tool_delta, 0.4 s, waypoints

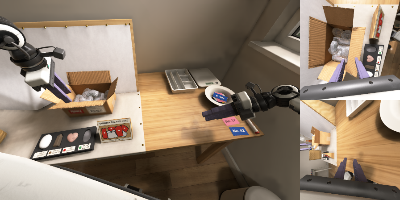R 266 440 294, -76 64 11, 63 77 -9, 26. L -358 344 336, -4 99 17, 38 17 -91, 40. Base. Head 15 48. Camera 529, 0 74 67, 100 0 0

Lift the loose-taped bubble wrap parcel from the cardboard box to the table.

R500500500 L542406542507504535500 B500500500
